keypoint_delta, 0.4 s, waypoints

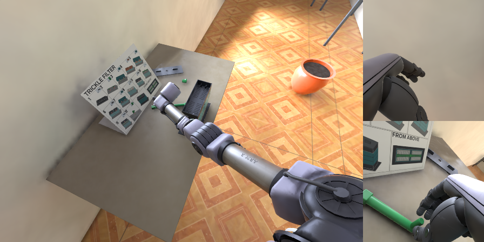R -73 749 614, 0 100 0, -11 0 99, 18, tips 15 31 124, 22 63 125, 5 65 124, -11 40 65, -27 38 59. L -530 507 -125, -36 93 5, 83 34 -45, 96, tips 15 12 123, 26 -105 124, 5 -106 125, -16 -106 122, -40 -102 103. Base. Head -46 57. Camera 1577, 0 84 54, 100 0 0

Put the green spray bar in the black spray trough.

R500504500500500496500500504t500498501i500501500m500499501r500500501l500500501 L498500500503499499504502501 B500500500
